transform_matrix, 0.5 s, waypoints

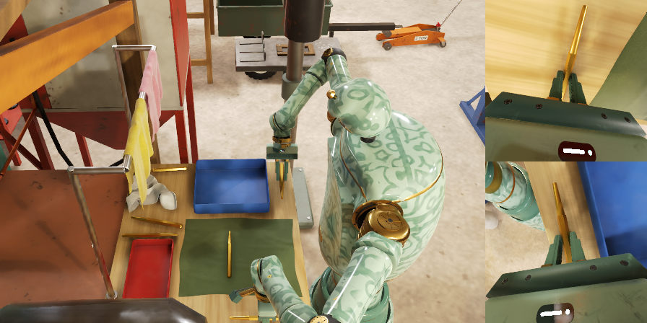R 252 -299 27, -1 42 -91, 100 -6 -4, 17. L 335 262 22, -1 0 -100, -1 -100 0, 13. Base. Camera 403 972 1235, -1 -75 -66, -100 1 0
right matrix: 0.066 0.998 -0.009 0.252 0.904 -0.056 0.423 -0.299 0.422 -0.036 -0.906 0.027; gripper: 0.017
left matrix: 1.000 -0.008 -0.005 0.335 -0.008 -1.000 -0.005 0.262 -0.005 0.005 -1.000 0.022; gripper: 0.013
base: 0.000 0.000 0.000

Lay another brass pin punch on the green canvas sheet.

right matrix: 0.065 0.998 -0.010 0.252 0.903 -0.055 0.425 -0.310 0.424 -0.036 -0.905 0.066; gripper: 0.008
left matrix: 0.994 -0.110 -0.005 0.338 -0.110 -0.994 -0.005 0.253 -0.005 0.005 -1.000 0.051; gripper: 0.006
